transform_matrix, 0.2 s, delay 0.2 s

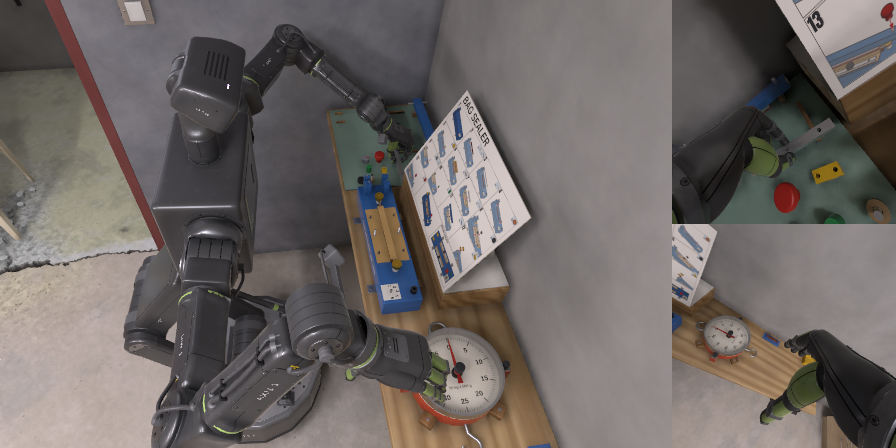R 343 -477 429, 0 0 -100, 100 0 0, 96, tips 15 -12 123, 21 106 124, 4 106 125, -13 107 122, -28 104 102. L 513 368 21, 0 0 -100, -100 -9 0, 2, tips 15 -35 124, 15 -61 125, 7 -45 64, -10 -42 56, -22 -42 51. Base. Camera 233 -730 1095, 5 62 -79, 100 -5 3
right matrix: -0.002 1.000 0.000 0.343 1.000 0.002 -0.001 -0.477 -0.001 0.000 -1.000 0.429; gripper: 0.096; thumb: 0.015 -0.012 0.123; index: 0.021 0.106 0.124; middle: 0.004 0.106 0.125; ring: -0.013 0.107 0.122; little: -0.028 0.104 0.102
left matrix: 0.089 -0.996 -0.003 0.513 -0.996 -0.089 -0.001 0.368 0.001 0.003 -1.000 0.021; gripper: 0.002; thumb: 0.015 -0.035 0.124; index: 0.015 -0.061 0.125; middle: 0.007 -0.045 0.064; ring: -0.010 -0.042 0.056; little: -0.022 -0.042 0.051
base: 0.000 0.000 0.000

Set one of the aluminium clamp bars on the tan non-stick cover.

left matrix: 0.090 -0.996 -0.003 0.514 -0.996 -0.090 -0.002 0.367 0.001 0.003 -1.000 0.053; gripper: 0.000; thumb: 0.017 -0.051 0.119; index: 0.019 -0.045 0.120; ring: -0.010 -0.042 0.057
